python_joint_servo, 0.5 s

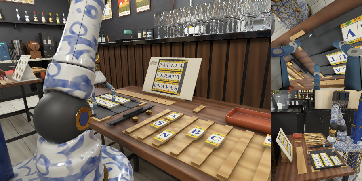R joints -23 27 36 103 -24 63 37, 349 314 44, 3 -14 -99, 84 54 -5, 99, tips 0 -58 147, 50 29 146, -50 29 146. Torso joints 389. Base. Camera -63 -344 291, 68 69 -25, 70 -71 -4
arm.servo_j([-0.396, 0.471, 0.635, 1.796, -0.424, 1.103, 0.638])
arm.gripper.move(0.099)
arm.move_thumb(0.000, -0.058, 0.147)
arm.move_index(0.050, 0.029, 0.146)
arm.move_middle(-0.050, 0.029, 0.146)
torso.move(0.389)
base.move(0.000, 0.000, 0.000)

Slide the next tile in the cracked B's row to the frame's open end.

arm.servo_j([-0.422, 0.502, 0.625, 1.748, -0.414, 1.130, 0.682])
